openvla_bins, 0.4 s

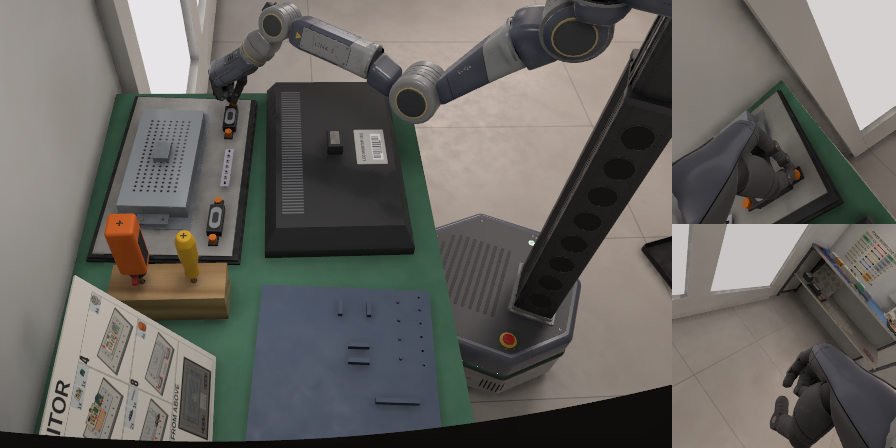R 244 -856 1761, -4 61 79, -42 -73 54, 4, tips 18 33 106, 18 61 108, 7 43 74, -10 40 66, -22 39 60. L -230 -276 1327, -5 61 79, 100 3 4, 0, tips 15 -42 124, 20 -51 125, 7 -43 68, -10 -41 61, -21 -40 55. Base. Camera 935, 4 -61 -79

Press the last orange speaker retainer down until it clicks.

128 128 128 128 128 128 12 128 128 128 128 128 128 128 128 128 128 128 128 128 128 128 119 126 92 128 128 128 1 129 125 126 129 132 126 128 127 127 128 127 127 128 128 127 128 128 128
